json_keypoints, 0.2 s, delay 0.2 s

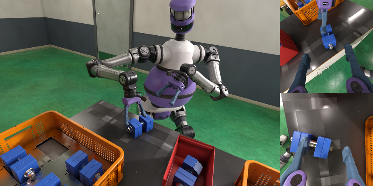R 470 -389 105, 30 15 -94, 41 -91 -2, 100. L 395 -213 167, 28 -68 -68, -93 -37 -2, 100. Camera 1124 -555 622, -85 23 -48, 23 97 6
{"right": {"points": [433.9, -407.2, 217.7, 446.0, -334.3, 105.9, 494.8, -443.3, 103.9]}, "left": {"points": [361.8, -131.2, 248.1, 339.7, -234.8, 165.8, 451.3, -190.7, 167.7]}}

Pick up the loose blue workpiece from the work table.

{"right": {"points": [409.7, -410.1, 304.1, 425.7, -343.7, 198.1, 455.8, -414.2, 186.8]}, "left": {"points": [372.0, -185.0, 193.8, 349.5, -287.7, 110.4, 460.6, -242.3, 110.8]}}
